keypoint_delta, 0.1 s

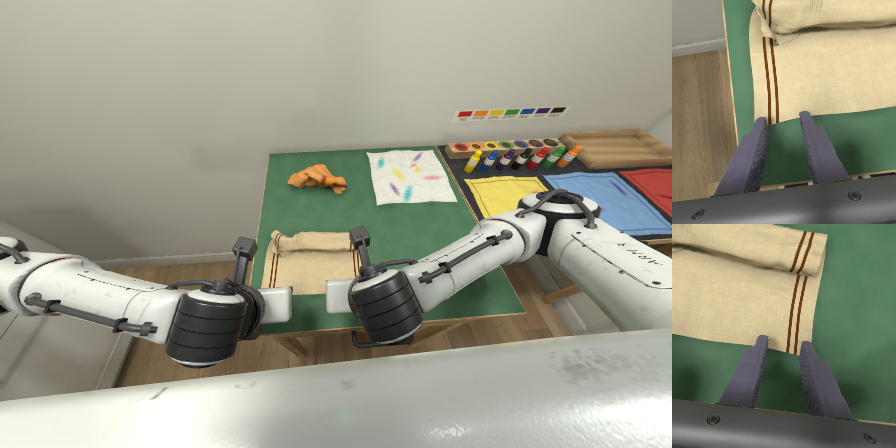R 46 480 175, -3 91 41, 100 0 7, 36. L -138 481 155, -4 91 41, 100 1 8, 36. Base. Head -6 54. Camera 1323, 0 81 58, 100 0 0

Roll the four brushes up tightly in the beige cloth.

R500500500 L500500500 B500500500 E499500
